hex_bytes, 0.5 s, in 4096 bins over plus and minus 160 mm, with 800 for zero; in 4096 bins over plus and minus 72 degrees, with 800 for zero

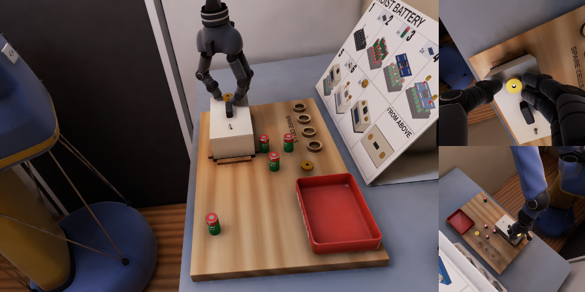R -40 394 678, 0 100 0, 90 0 -44, 30, tips 0 -27 176, 15 25 178, -15 27 178. Base. Camera 515, -9 64 76, 99 15 0

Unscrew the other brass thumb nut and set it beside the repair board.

8188167A9801807DA3CD2800800800800800800800800800800800800
